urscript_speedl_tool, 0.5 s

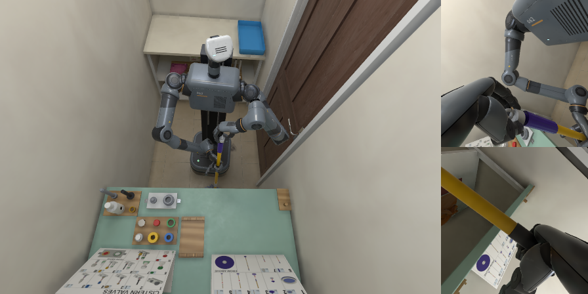R 38 1177 371, -22 0 -98, 98 0 -22, 32, tips 17 -10 123, 24 39 67, 6 39 66, -13 36 60. L 62 818 450, -19 95 -26, 92 8 -39, 19, tips 15 -28 123, 25 -64 124, 6 -65 125, -14 -58 121. Base. Camera 2051, 6 90 44, 100 -6 0

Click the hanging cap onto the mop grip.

speedl(in_tool([0.001, 0.000, 0.000, 0.00, 0.00, 0.00]), a=5) # right
rq_move(163) # right
set_thumb([0.000, 0.000, 0.000]) # right
set_index([0.000, 0.000, 0.000]) # right
set_middle([0.000, 0.000, 0.000]) # right
set_ring([0.000, 0.000, 0.000]) # right
speedl(in_tool([0.005, 0.001, 0.015, 0.00, 0.00, 0.00]), a=5) # left
rq_move(244) # left
set_thumb([0.004, -0.004, -0.004]) # left
set_index([0.000, 0.003, -0.002]) # left
set_middle([0.000, 0.002, 0.000]) # left
set_ring([0.000, 0.000, 0.000]) # left
set_base([0.000, 0.000, 0.000])
